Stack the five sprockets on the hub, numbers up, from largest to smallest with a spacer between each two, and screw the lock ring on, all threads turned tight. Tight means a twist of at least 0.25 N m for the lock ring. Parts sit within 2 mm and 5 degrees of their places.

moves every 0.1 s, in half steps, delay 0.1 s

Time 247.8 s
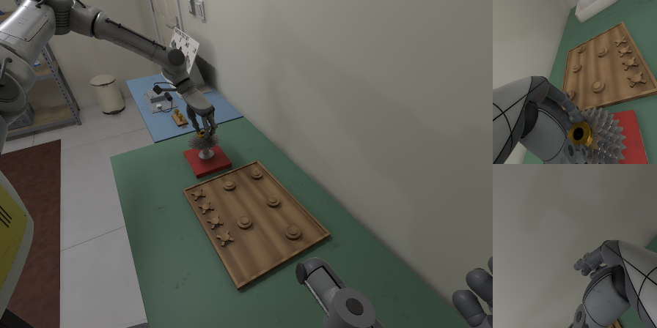C540 R524537267489503599595531509104t509490633i525612635m507613635r489613631e448537148 L458630449501600500421501561030t515473634i526427636m505428634r489455561e372529445

Lt502470490
L497498495500518500500t502470490
L497498497500546500500t502470490
L497500497500566500500t502469490
L499500498500574502500t502469489
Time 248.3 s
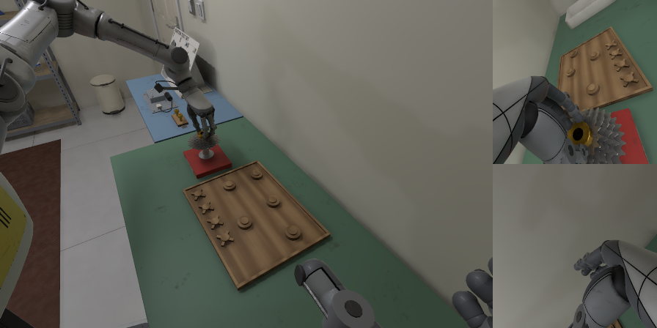C540 R524537266489503599595531509104t509490633i525612635m507613635r489613631e448537148 L458629449500600500426500568030t515473634i526427636m505427635r488453560e374532446

L495500495501560502500t502469489
L495498497501532502500t502469489
Lt502469490i497519494m501509497
Lt501469490
Lt501469489
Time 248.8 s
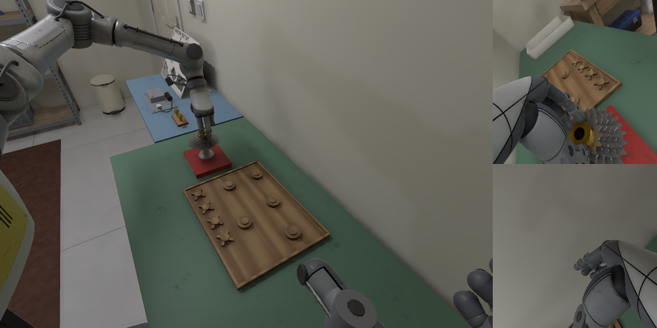C540 R524537266489503599595531509104t509490633i525612635m507613635r489613631e448537148 L459629449500600500462500593030t515474634i526426636m506429634r488453560e380539448

L495500497501518502500t501469489e520510503
L495500497501546502500t501469489m500510496
L494500499502566500500t501469489
L496500499500574500500t501469489
L498498500501560502500t501469489i499517494m501512495
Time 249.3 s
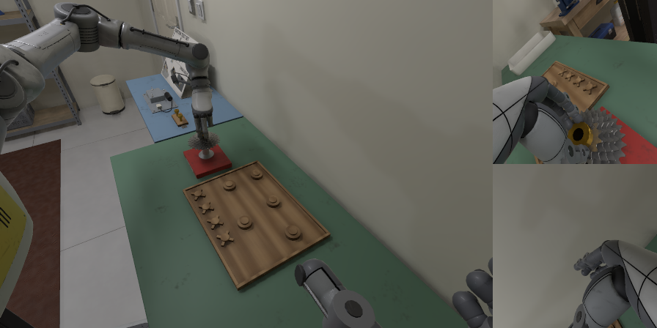C540 R524537266489503599595531509104t509490633i525612635m507613635r489613631e448537148 L458629449500600500482500598031t514474634i525427636m506427635r488453560e385543448

L498500500501532502500t501469490
Lt501469489i499519494m500510496
L492498500t501469490m500509497
Lt501469490
L492498500501518502500t501469490
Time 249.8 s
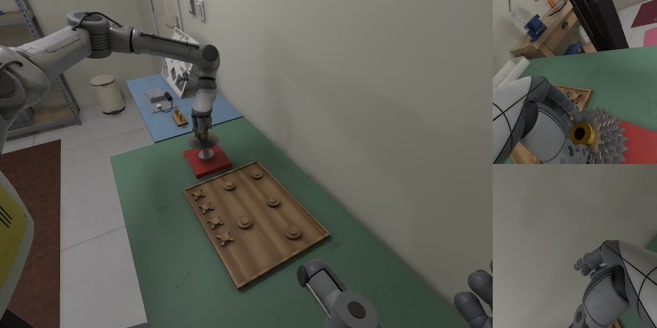C540 R524537266489503599595531509104t509490633i525612635m507613635r489613631e448537148 L459630449501600499514501599030t515474634i525426635m507429634r488453560e390547448

L494498501501544502500t501469489e533514500
L494498501502566500500t501469489
L496500499502574500500t501469490i497517495m500511496
L494500501503560503500t501469490
L493500504503532503500t501469489i497518494m500509496
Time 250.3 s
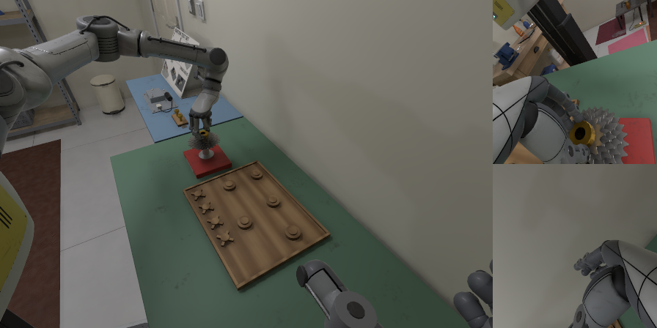C540 R524537266489503599595531509104t509490633i525612635m507613635r489613631e448537148 L459629448501600498551501586029t515474634i526427636m507429635r488453560e397550448

Lt501469490i498519494m500508497
Lt500469490
Lt500469490
L493500504504500501500t500484496i499510498m500504499
L493498504504496501500t500500499i499500500m500501500
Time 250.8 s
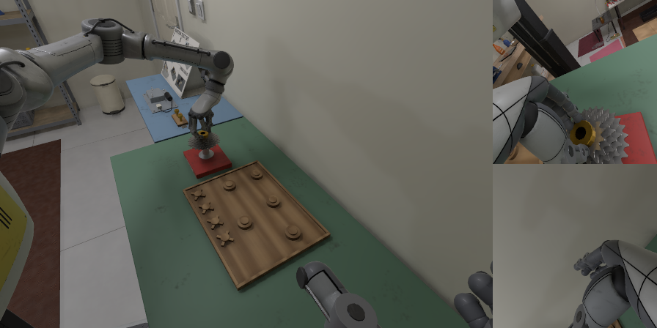C540 R524537266489503599595531509104t509490633i525612635m507613635r489613631e448537148 L459629448500600499562501578029t515474634i525426636m506430634r488453560e399551447

L491498504502494500500t500501500i500499500m500499500
L493498504502492500500
L495498505502472500500t500499500i500499500m500499499
L498500501502440500500t500499500i500498500
L498500501502416500500t499503500i500495500m500496500e460476503
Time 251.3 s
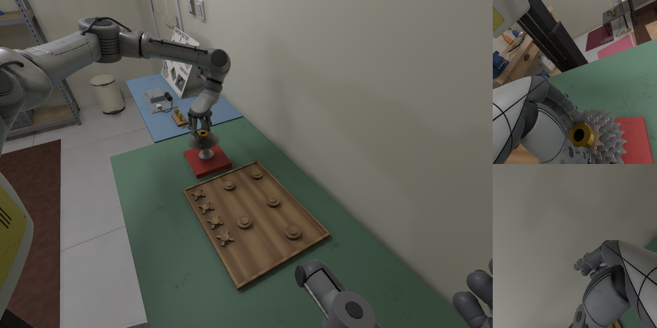C540 R524537266489503599595531510104t509490633i525612635m507613635r489613631e448537148 L458629449500600500549500587035t514477634i524425636m506427635r488453560e397550448

L496498501500406500500i501496500m500494501r500502505
L496496501500404498500m501494501r500501505
L496498501500404498500t500499500m501497500r501501506
L498498500500404498500r501501506
L498498500500404498500i500501500
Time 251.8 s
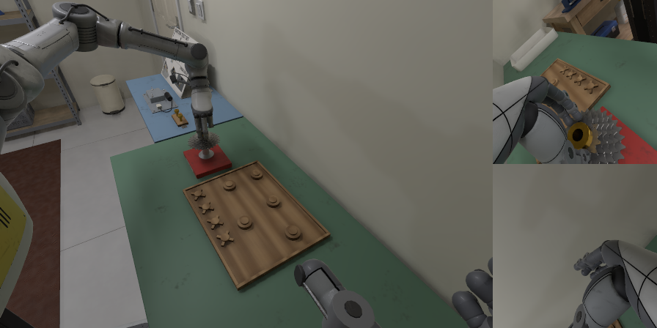C540 R523537266489503599595531510104t509490633i525612635m507613635r489613631e448537148 L458629449499600500470499595042t514479634i525420636m507420635r489455566e383542448

L498496500500404498500r500502504
L498498500500404498500
L499498498500424498500
L499498498501460496500
L500500500
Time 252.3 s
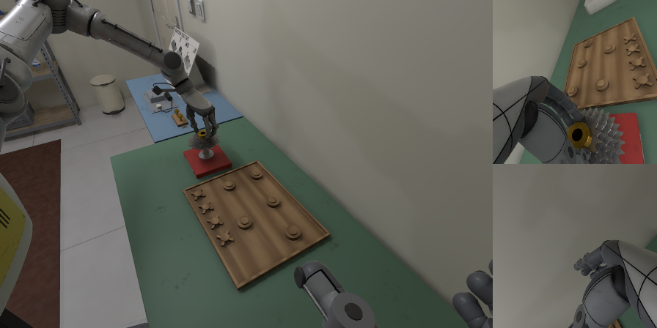C540 R523537266489503599595531510104t509490633i525612635m507613635r489613631e448537148 L458629449498600500413499549041t514478634i525421636m507420635r489457571e371528445

hold
L498500500
hold
L496498499500500500500i501499499
hold
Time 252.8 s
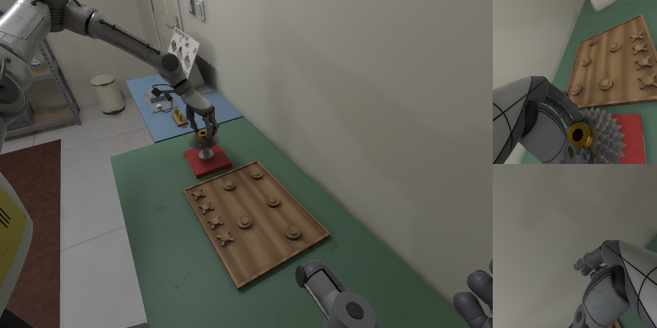C540 R524537266489503599595531510104t509490633i525612635m507613635r489613631e448537148 L458630449500600500412500547041t514478634i525421636m507420635r489457571e370527445

hold
hold
L500498500500504500500t501497500i500502500m500503500
L500498498500508500500t501495500i500504500m500504500
L500498498500508500500m500504500
L499498498500508500500t500501500i500503501m500504501
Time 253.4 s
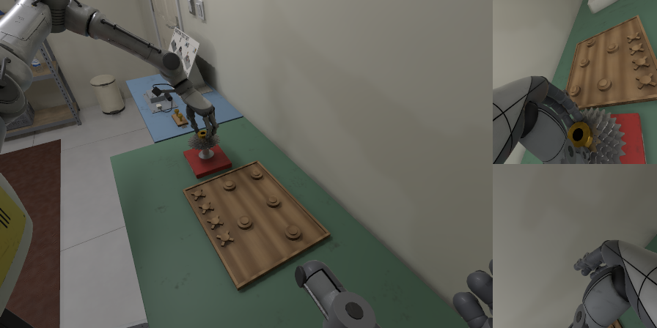C540 R524537266489503599595531509104t509490633i525612635m507613635r489613631e448537148 L458630449500600500414500551036t514476634i526423635m507423635r489457571e370528445

L499498498500508500500i500503501m500504501
L500498498500508500500i500504500m500505500
L500498500500508500500i500506500m500499500
L498498500500514500500i499506500
L496498501500538500500t501493499i499503499m499504499
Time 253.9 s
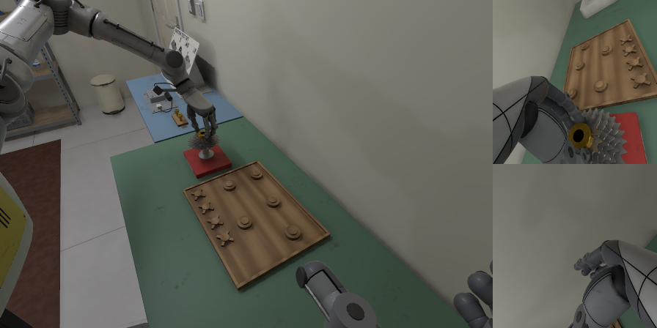C540 R524537266489503599595531509104t509490633i525612635m507613635r489613631e448537148 L459629449500600500417500556035t514478634i526427636m507427636r489457571e371529445

L496500501500562500500t501483497i498507498m499510497r500499497e536540513
L498500501500576500500t502475494i498511496m499514495r500500497
L500498500500576502500t502472492i498515495m500515494r500500497
L496500499500550502500t503470490i498517494m500515494r500500497
L495498497500520502500t502471490i498518494r500500497
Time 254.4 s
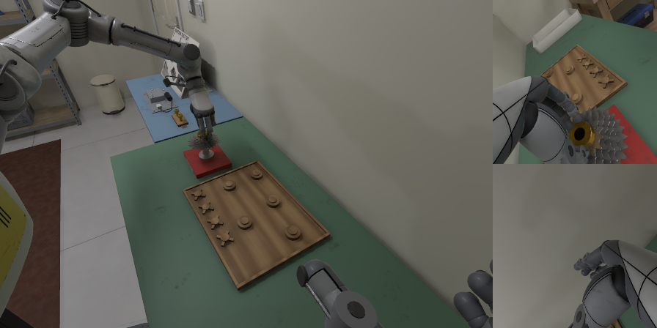C540 R524537266489503599595531509104t509490633i525612635m507613635r489613631e448537148 L459630449500600500460500592030t514474634i525427636m506430635r489457568e379538447

Lt502471490m500512495r500500497
Lt502471490r500499497
Lt502471491r500499497
Lt501471491r500499497
L492498498500506500500t501471491
